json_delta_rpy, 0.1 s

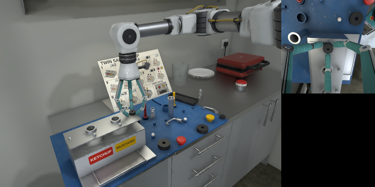R 425 -412 153, 0 0 -100, -8 100 0, 29, tips 0 -21 199, 18 10 200, -19 10 200. Base. Camera 381 203 525, 1 -90 -43, -100 2 -6

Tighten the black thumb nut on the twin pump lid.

{"arm": {"position": {"x": 0.3, "y": 0.1, "z": -0.3}, "rotation": {"roll": 0.1, "pitch": 0.0, "yaw": 11.8}, "grip": 0.18}}
